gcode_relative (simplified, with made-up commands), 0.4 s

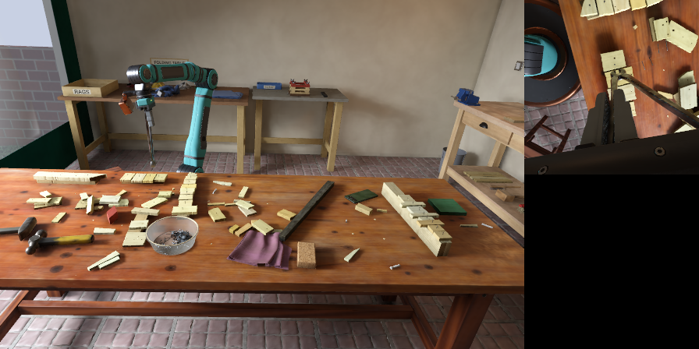R 373 -100 1065, 8 15 -98, 100 3 9, 7. Base. Camera 1882 379 1543, -90 3 -44, 2 100 4

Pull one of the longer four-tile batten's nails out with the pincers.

G91 G1 X-0.4 Y5.2 Z-34.0 A0.0 B0.0 C0.0 S0.0
